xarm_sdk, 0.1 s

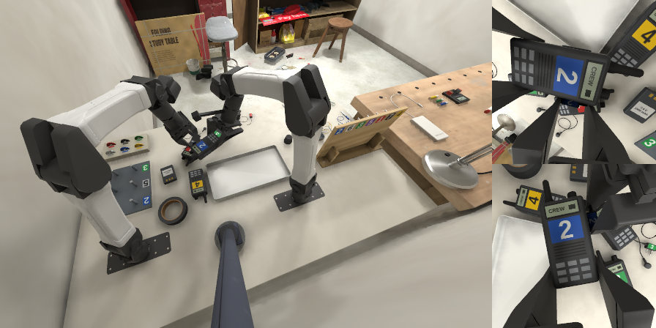R 343 -40 924, -9 39 -92, 91 40 9, 58. L 354 32 921, 8 -24 -97, -36 90 -25, 36. Camera -95 -22 1430, 49 -17 -85, -33 -94 0
right.set_servo_cartesian([342.6, -39.7, 924.2, 174.7, -23.2, 115.6])
right.set_gripper_position(657)
left.set_servo_cartesian([353.6, 31.9, 921.3, -165.4, -1.1, -158.5])
left.set_gripper_position(403)

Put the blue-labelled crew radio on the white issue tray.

right.set_servo_cartesian([344.7, -40.0, 924.0, 174.6, -23.0, 115.0])
right.set_gripper_position(544)
left.set_servo_cartesian([356.5, 31.5, 920.8, -165.4, -2.1, -159.2])
left.set_gripper_position(289)
